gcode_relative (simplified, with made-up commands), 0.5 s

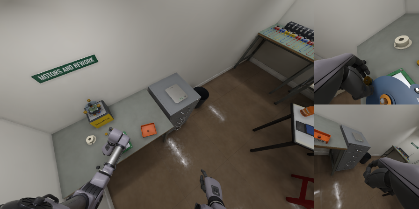R 231 -251 246, 0 -1 -100, 100 0 0, 0, tips 32 78 94, 26 110 121, 5 41 64, -11 37 59, -27 36 54. L 237 399 104, 2 0 -100, 86 -51 2, 31, tips 15 -24 124, 23 -70 125, 5 -70 125, -11 -40 66, -27 -37 59. Base. Camera 223 21 1019, 47 15 -87, 31 -95 0

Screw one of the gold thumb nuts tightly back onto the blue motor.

T2 G91 G1 X-0.9 Y-0.1 Z-0.2 A0.1 B0.2 C13.9 S31.2
